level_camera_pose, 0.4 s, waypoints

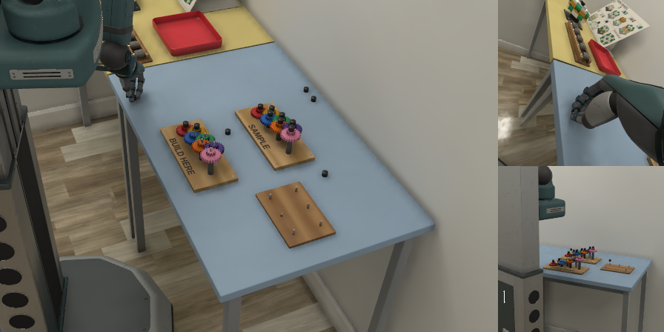R -261 1080 1464, 0 100 0, 28 0 96, 5, tips 16 37 124, 24 58 126, 6 56 125. Base. Camera 1096, 4 67 74, 100 -6 0
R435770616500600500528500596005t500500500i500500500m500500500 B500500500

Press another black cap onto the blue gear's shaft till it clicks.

R435770616500600500528500596000t503519492i498489496m500492496
